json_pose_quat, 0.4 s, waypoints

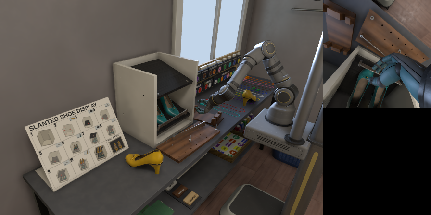R 433 263 200, 97 -19 -14, -9 23 -97, 21, tips 13 23 104, 20 57 105, 5 57 105. Base. Camera -176 1289 773, 58 -68 -45, -75 -66 2
{"arm": {"position": [0.433, 0.263, 0.200], "rotation": [0.468, -0.417, 0.628, -0.461], "gripper": 0.021, "thumb": [0.013, 0.023, 0.104], "index": [0.020, 0.057, 0.105], "middle": [0.005, 0.057, 0.105]}, "base": [0.000, 0.000, 0.000]}

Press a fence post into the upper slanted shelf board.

{"arm": {"position": [0.402, 0.212, 0.161], "rotation": [0.345, -0.328, 0.809, -0.345], "gripper": 0.024, "thumb": [0.012, 0.021, 0.104], "index": [0.020, 0.057, 0.106], "middle": [0.005, 0.058, 0.106]}}
